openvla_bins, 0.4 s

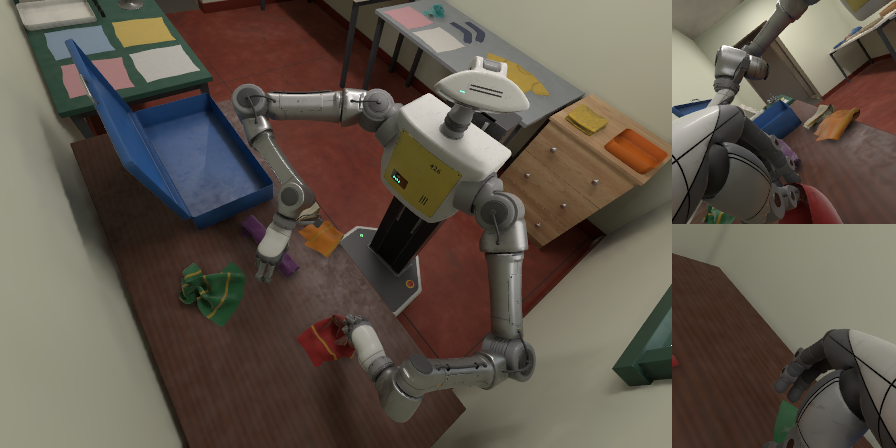R -186 135 889, -23 67 71, -40 60 -69, 49, tips 13 19 134, 26 84 135, 7 83 135, -11 43 71. L 47 295 858, -35 10 93, 35 94 2, 0, tips 18 -47 132, 25 -59 135, 6 -58 134, -11 -47 60. Base. Camera 1776, 14 -53 -84

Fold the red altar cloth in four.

128 128 128 128 128 128 121 128 128 128 128 128 128 128 128 128 128 128 128 143 131 159 128 128 128 0 128 129 128 128 128 128 128 128 128 128 128 128 128 128 128
